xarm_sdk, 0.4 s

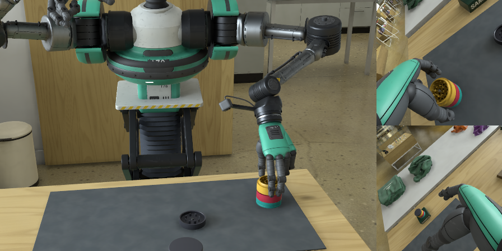R 491 -150 456, 55 65 -52, 65 -73 -22, 96, tips 15 -12 123, 24 105 124, 6 106 125, -10 40 66, -22 39 60. L 548 245 55, -1 0 -100, -100 -10 1, 80, tips 15 1 125, 24 -94 125, 7 -94 125, -10 -40 66, -21 -39 59. Camera 1527 -17 590, -93 7 -36, 8 100 -1
right.set_servo_cartesian([490.9, -150.1, 455.6, -156.9, -55.3, 22.5])
right.set_gripper_position(850)
right.move_thumb(15.1, -12.3, 123.0)
right.move_index(23.7, 105.4, 124.3)
right.move_middle(6.1, 106.3, 125.3)
right.move_ring(-9.7, 39.9, 66.3)
right.move_little(-21.6, 39.4, 60.0)
left.set_servo_cartesian([548.3, 245.2, 55.4, 179.7, -0.1, -84.4])
left.set_gripper_position(708)
left.move_thumb(15.0, 0.9, 124.5)
left.move_index(23.6, -93.9, 125.4)
left.move_middle(6.5, -94.1, 125.1)
left.move_ring(-9.7, -40.2, 65.8)
left.move_little(-21.3, -39.2, 59.5)

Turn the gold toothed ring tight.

right.set_servo_cartesian([491.2, -150.5, 455.3, -156.8, -55.3, 22.4])
right.move_thumb(14.9, -12.0, 123.1)
right.move_index(23.8, 105.4, 124.3)
right.move_middle(5.4, 106.3, 125.3)
right.move_ring(-9.7, 40.2, 66.0)
right.move_little(-21.5, 39.4, 59.9)
left.set_servo_cartesian([550.9, 247.0, 56.2, 180.4, 0.0, -32.4])
left.set_gripper_position(713)
left.move_thumb(15.1, 1.2, 124.5)
left.move_index(23.6, -94.1, 125.4)
left.move_middle(6.5, -93.7, 124.9)
left.move_ring(-9.7, -40.1, 65.4)
left.move_little(-21.6, -39.1, 59.5)
